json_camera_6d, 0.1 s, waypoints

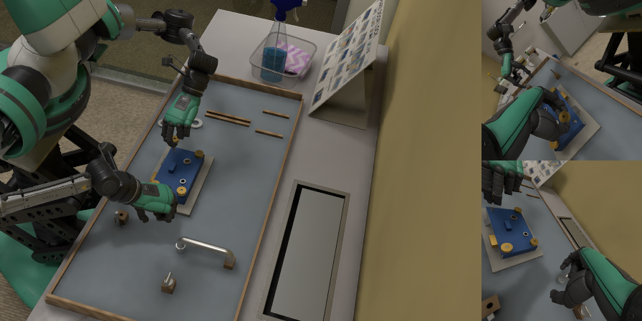R -194 129 1204, -6 66 75, 95 -20 25, 29, tips 15 16 124, 15 77 126, 6 43 74, -10 40 66, -21 39 60. L -179 -61 1404, -9 72 69, 48 -58 66, 16, tips 15 -32 124, 23 -64 125, 6 -62 125, -11 -43 56, -22 -42 51. Base. Camera 1838, 8 -69 -72
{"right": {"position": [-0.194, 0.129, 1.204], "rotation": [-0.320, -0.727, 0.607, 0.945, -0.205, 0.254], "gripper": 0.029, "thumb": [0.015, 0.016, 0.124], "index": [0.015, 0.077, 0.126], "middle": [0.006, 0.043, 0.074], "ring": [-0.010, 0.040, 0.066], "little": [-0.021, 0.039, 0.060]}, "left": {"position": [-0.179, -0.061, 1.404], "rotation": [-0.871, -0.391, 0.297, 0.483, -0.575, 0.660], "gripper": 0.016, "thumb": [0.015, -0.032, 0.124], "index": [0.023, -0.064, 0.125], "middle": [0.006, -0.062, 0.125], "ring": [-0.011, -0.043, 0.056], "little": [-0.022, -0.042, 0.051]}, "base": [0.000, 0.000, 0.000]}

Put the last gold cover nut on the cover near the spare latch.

{"right": {"position": [-0.196, 0.131, 1.204], "rotation": [-0.325, -0.706, 0.630, 0.943, -0.190, 0.274], "gripper": 0.029, "thumb": [0.015, 0.016, 0.124], "index": [0.015, 0.077, 0.126], "middle": [0.007, 0.043, 0.074], "ring": [-0.010, 0.040, 0.065], "little": [-0.021, 0.039, 0.060]}, "left": {"position": [-0.183, -0.052, 1.420], "rotation": [-0.865, -0.412, 0.286, 0.493, -0.594, 0.636], "gripper": 0.002, "thumb": [0.016, -0.048, 0.119], "index": [0.023, -0.055, 0.123], "middle": [0.006, -0.054, 0.122], "ring": [-0.011, -0.043, 0.056], "little": [-0.021, -0.041, 0.052]}, "base": [0.000, 0.000, 0.000]}
